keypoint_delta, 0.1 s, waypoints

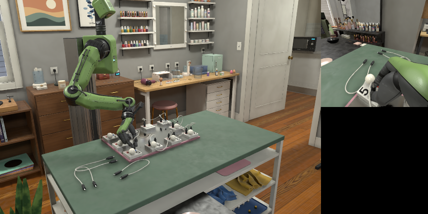R -138 521 1097, 44 82 -36, -60 -3 -80, 0, tips 15 36 124, 16 56 125, 6 46 63, -10 43 56. Base. Camera 1415, -1 29 96, 100 2 0

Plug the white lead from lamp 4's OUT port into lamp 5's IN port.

R499504497499500499505500505t503522491i504479491m500500500r500500500 B500500500
